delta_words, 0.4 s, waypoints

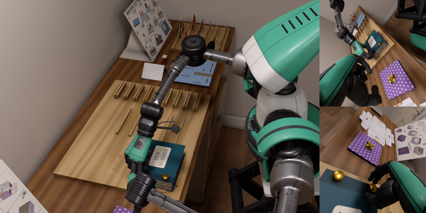R -59 1049 1024, 0 100 2, -46 2 -89, 28, tips 15 25 124, 24 69 125, 7 69 125, -10 40 66, -21 39 60. L -53 904 755, -28 96 9, -28 0 -96, 18, tips 17 -23 107, 17 -70 108, 6 -44 74, -10 -40 66, -21 -39 59. Base. Camera 1923, 0 60 80, 100 0 0

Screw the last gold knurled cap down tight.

R left 2 down 1 away 1 ccw 42 tipright 1 open 1t500500500i500500501m500500500l500500500 L right 0 close 1t500500500i501500500m500500500r500500499l500500499 B500500500
